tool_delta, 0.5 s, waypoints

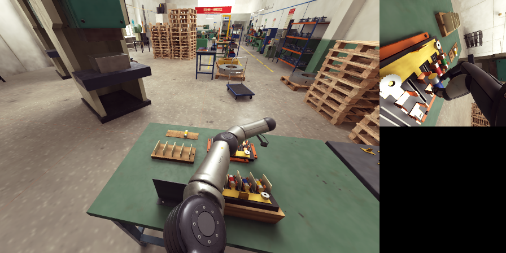R 288 537 554, 7 93 35, -98 0 19, 9, tips 12 23 104, 13 52 106, 6 38 53, -9 35 47. Base. Head -80 38. Camera 1457, 0 62 79, 100 0 0

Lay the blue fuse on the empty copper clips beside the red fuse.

R499502500499500500491t501514496i503483494m500500500r500501499 B500500500
